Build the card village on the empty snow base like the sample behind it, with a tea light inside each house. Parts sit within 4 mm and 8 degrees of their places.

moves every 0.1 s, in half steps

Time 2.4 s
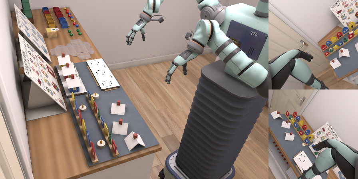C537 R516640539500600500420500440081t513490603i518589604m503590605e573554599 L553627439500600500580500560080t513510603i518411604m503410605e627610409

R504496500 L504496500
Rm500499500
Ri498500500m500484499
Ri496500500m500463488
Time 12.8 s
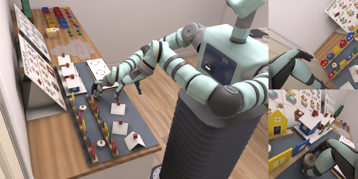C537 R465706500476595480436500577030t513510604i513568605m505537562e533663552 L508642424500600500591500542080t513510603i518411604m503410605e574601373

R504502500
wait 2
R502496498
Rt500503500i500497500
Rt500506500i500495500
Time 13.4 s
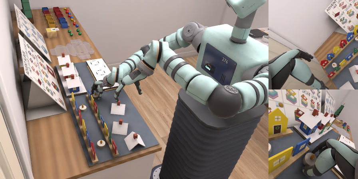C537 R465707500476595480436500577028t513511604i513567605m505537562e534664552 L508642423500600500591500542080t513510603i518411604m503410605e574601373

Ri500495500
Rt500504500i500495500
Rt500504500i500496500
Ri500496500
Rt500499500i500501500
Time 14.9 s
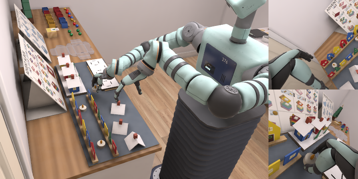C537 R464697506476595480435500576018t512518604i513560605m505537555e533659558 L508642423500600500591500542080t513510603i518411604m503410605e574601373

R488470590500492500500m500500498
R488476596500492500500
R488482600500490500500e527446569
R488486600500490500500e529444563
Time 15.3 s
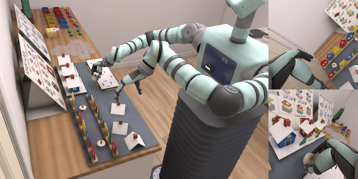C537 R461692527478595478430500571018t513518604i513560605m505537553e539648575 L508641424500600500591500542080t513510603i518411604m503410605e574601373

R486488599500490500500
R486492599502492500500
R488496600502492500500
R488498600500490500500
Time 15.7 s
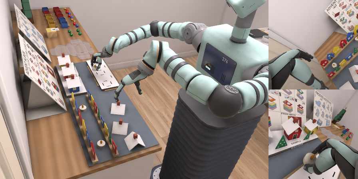C537 R458691549480595477425500566018t513518604i513560605m505537553e546638585 L508642424500600500591500542080t513510603i518411604m503410605e574601373

R486500599500490502500
R486502599500492502500
R488506594500492500500
R490510586500492500500
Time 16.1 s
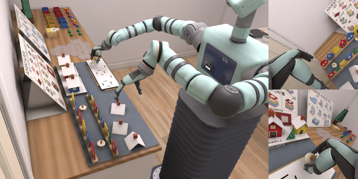C537 R455693569481595475421500561018t513518604i513560605m505537553e550632590 L508641424500600500591500542080t513510603i518411604m503410605e574601373

R491516572
R494522556502496502500
R499526532
R501530514
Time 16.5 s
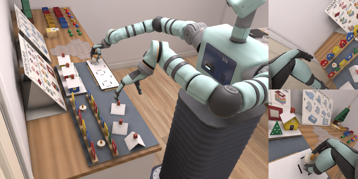C537 R452698584482595474418500557018t513518604i513560605m505537553e551634589 L508642424500600500591500542080t513510603i518411604m503410605e574601373

R502526502
R502516498
R504506498
hold
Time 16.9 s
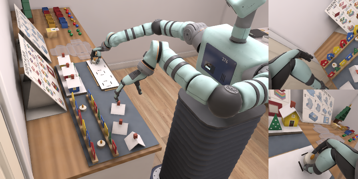C537 R452703584482595475418500557018t513518604i513560605m505537553e550638588 L508642423500600500591500542080t513510603i518411604m503410605e574601373

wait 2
Rt500505499i501494499
Rt499500500i500500501
Rt500499500i500501500
R502496500t500498500i500501500
Rt500498500i500502499
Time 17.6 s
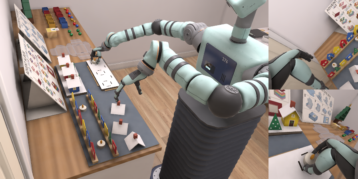C537 R452703585482595475418500558021t513516605i513562605m505537553e550638588 L508642424500600500591500542080t513510603i518411604m503410605e574601373

R502492498t500497500i500503500
R504480498t500494500i500506500m500500503
R504466498m500500505
R502454498500498500500m500499506
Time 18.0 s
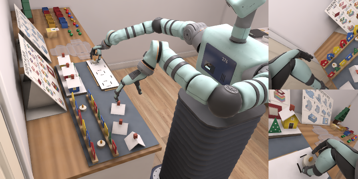C537 R452699584482595475418500557029t513511605i513568605m505537557e551635589 L508642424500600500591500542080t513510603i518411604m503410605e574601373

R504446496m500500505
R511448486m500500504
R517458471500502500500
R522468447500504498500m500500502
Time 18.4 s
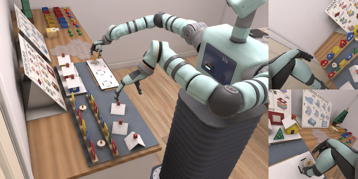C537 R454689580482595475418500558030t513510605i513568605m505536562e552628591 L508642424500600500591500542080t513510603i518411604m503410605e574601373

R523474421502508498500
R520480403502510498500
R515482395502510498500
R509486392502512496500
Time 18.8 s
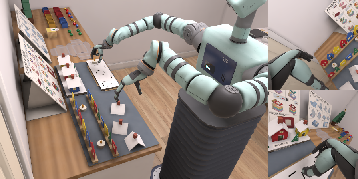C537 R458686559482596478423500564030t513510605i513568605m505536562e549628590 L508642423500600500591500542080t513510603i518411604m503410605e574601373

R505490390502512496500
R503494390502512496500
R503496392504512496500
R501496390504512498500
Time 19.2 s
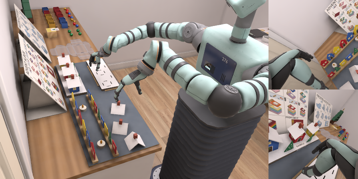C537 R457685535482597483430500571030t513510605i513568605m505536562e539639579 L508642424500600500591500542080t513510603i518411604m503410605e574601373

R499496390502512498500
R497496392502510496500e446534412
R495498392504510496500e448528404
R495502392504512498500e454526396
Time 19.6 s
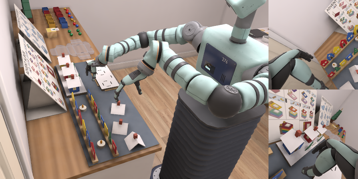C537 R456686511483598486436500577030t513510605i513568605m505536562e527647560 L508642423500600500591500542080t513510603i518411604m503410605e574601373

R495504392502512498500
R495504394502512496500
R494508396502512496500
R494512402502510498500
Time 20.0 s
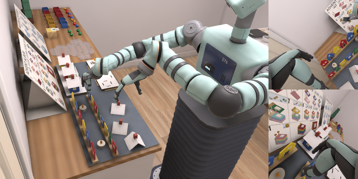C537 R453688487485598489444500583030t513510605i513568605m505536562e520651535 L508642423500600500591500542080t513510603i518411604m503410605e574601373

R496516412502508500500
R499522432500506500500
R500526454
R501524476
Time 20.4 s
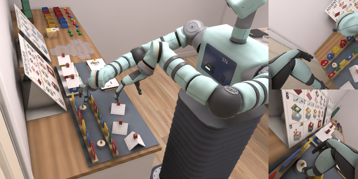C537 R452693474486599491447500585030t513510605i513568605m505536562e519650517 L508642423500600500591500542080t513510603i518411604m503410605e574601373

R502518492
R504510500
R504502502500500500500
hold
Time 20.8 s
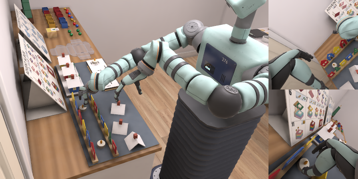C537 R452696473486599491447500585030t513510605i513568605m505536562e519651516 L508641423500600500591500542080t513510603i518411604m503410605e574601373

hold
R502506500
R502516500
R504526500
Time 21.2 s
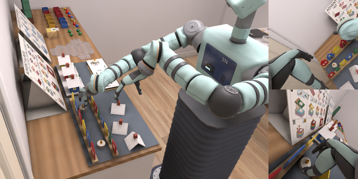C537 R452699473486599491447500585030t513510605i513568605m505536562e519651515 L508642423500600500591500542080t513510603i518411604m503410605e574601373

R504530500
R502526500
R502520500
R504514500
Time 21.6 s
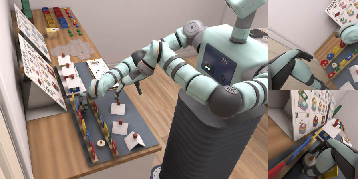C537 R452706473486599491447500585030t513510605i513568605m505536562e521652513 L508642423500600500591500542080t513510603i518411604m503410605e574601373

R504508500
hold
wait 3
Rt500503500i500497500
Rt500505500i500495500
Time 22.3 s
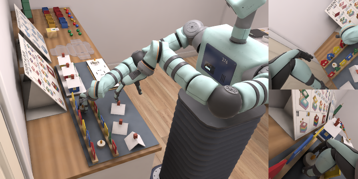C537 R452707473486599491447500585028t513511605i513567605m505536562e521653513 L508642423500600500591500542080t513510603i518411604m503410605e574601373

Rt500505500i500495500
Rt500505500i500495500
Rt500504500i500495500
Rt500504500i500495500
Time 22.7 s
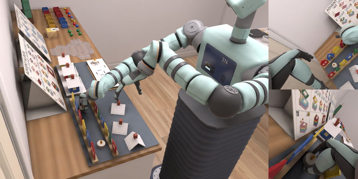C537 R452707473486599491447500585021t513516605i513561606m505536562e521653513 L508642423500600500591500542080t513510603i518411604m503410605e574601373

Rt500499500i500499500
Rt500504499i500496499m500500499
Rt500508498i501492498m500500498
Rt501512498i502489498m500500497
R502494502m500500497
R502482502m500500497
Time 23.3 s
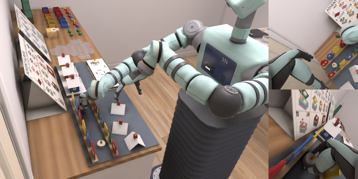C537 R452706473486599491447500585019t513517604i514560605m505536559e521653513 L508642423500600500591500542080t513510603i518411604m503410605e574601373

R504466500m500500497e492488506
R504450502e489484512
R504436508m500500497e489484518
R507434528500496500500e492490538
